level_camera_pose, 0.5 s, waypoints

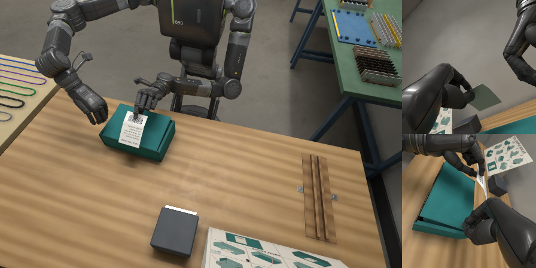R -329 631 507, 0 100 0, 85 0 -53, 0, tips 14 43 122, 22 51 126, 4 50 125, -12 50 122, -28 53 109. L -191 587 476, -27 34 -90, 2 94 34, 0, tips 15 -44 123, 16 -55 124, 6 -45 63, -10 -43 56, -22 -41 51. Base. Camera 762, 4 82 57, 100 -5 0
R418658377500600500585500447000t500500500i500500500m500500500r500500500l500500500 L452647369473534410502594534000t500500500i500500500m500500500r500500500l500500500 B500500500

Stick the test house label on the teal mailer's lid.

Rt501501500i500499500m500499499 L445650384472531409501595532000t501492497i502508497l501501501
